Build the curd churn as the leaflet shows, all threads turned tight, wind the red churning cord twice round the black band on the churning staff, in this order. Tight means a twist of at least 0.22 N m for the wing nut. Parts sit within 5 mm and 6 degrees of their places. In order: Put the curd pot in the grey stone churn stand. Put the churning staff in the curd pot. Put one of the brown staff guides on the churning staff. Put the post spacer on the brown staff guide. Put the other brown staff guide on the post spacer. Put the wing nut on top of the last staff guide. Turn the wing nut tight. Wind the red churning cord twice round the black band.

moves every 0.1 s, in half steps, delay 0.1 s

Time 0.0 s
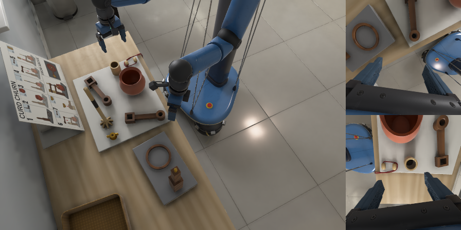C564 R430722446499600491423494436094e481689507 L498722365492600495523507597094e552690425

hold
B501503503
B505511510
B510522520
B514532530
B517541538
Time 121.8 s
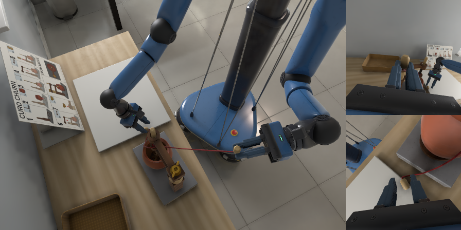C564 R467755357549586488476500403034e487673419 L538661300403518481480500598015e609693378

R500518502
hold
hold
R500500500500500500466
L500500500
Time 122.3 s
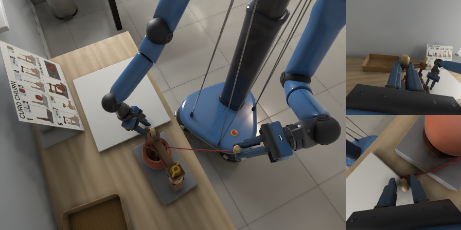C564 R467759357548587488477500403034e485670417 L538661300403518481480500598015e609693378

hold
hold
hold
hold
hold
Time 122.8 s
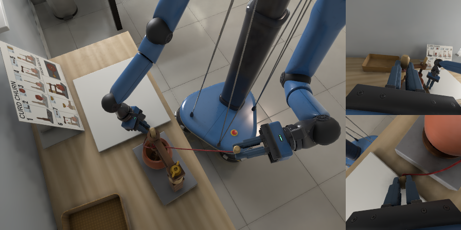C564 R467759357549587489477500403016e485670416 L538662300403518481480500598015e609693378

hold
R491492507500504498500 L502500500
R478486518500510498500
R461476532498518496500
R448468543497524494500
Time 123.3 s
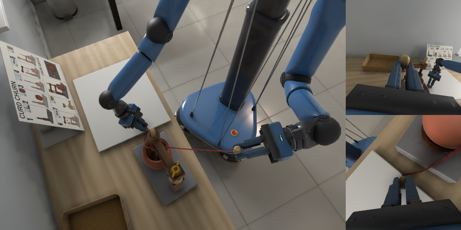C564 R463757360549586486472500404016e485672419 L538662300403518481480500598015e609693379

R439464548497526492500
R435462552497528492500 L500502502
R435460552497528494500 L494510503
R435460550497528494500 L485520505
R433462550497530492500 L477526508
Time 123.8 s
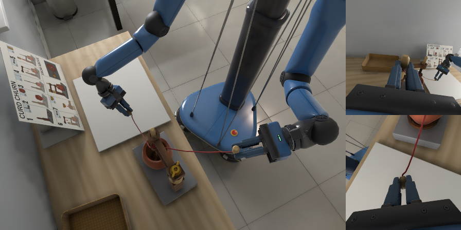C564 R446746374548582470448499415016e482677433 L537663301403518481481500598015e609693379

R431462552497530494500 L471530511
R431462554495528493500 L467534513
R433462554495528493500 L466534515
R431462552494530495500 L464536515
R431460552494530495500 L465538513
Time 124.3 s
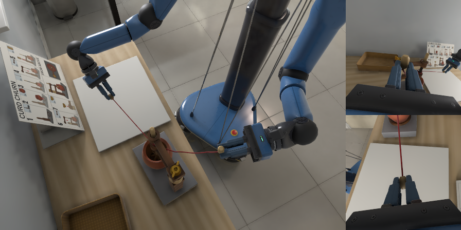C564 R427736388543577453426500433016e476676443 L528672304403518481481500598015e608694384

R431460552494528495500 L464540515
R431462552494528497500 L462544517
R433464550494528497500 L464560519
R437466546494526497500 L470574519500498500500
R455474534496520498500 L480564518
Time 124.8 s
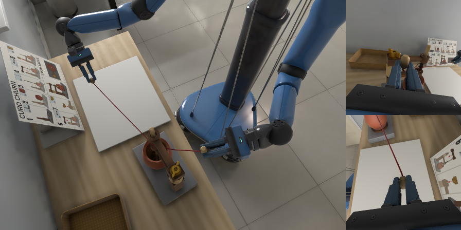C564 R408725402530572438410500456016e469673452 L518687308403518481481500598015e609694389

R472482521496512500500 L487542513
R487492511498506500500 L495520506
hold
hold
hold
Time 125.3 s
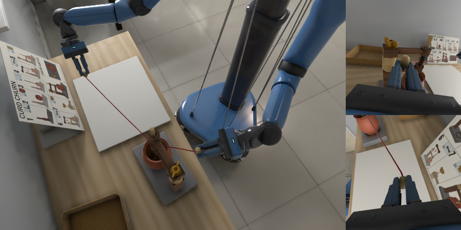C564 R402722406526571434407500463016e466671455 L516695310404518480480500598015e610695392

hold
hold
L500500500
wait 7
R508506497502500500500 L500512504500500496500
R521516494504500500500 L499526508503500490500
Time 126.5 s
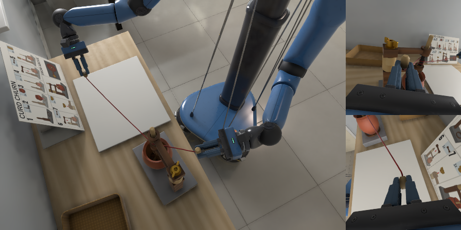C564 R402722406526571434407500463016e466671455 L516695310404518480480500598015e610695392

R533528489506500503500 L498546516504500484500
R544538486508502505500 L498564520504500480500
R550544485510502505500 L496568520504500478500
R550544483510502503500 L492564519504500478500
R550544483510502503500 L486560517504500480500
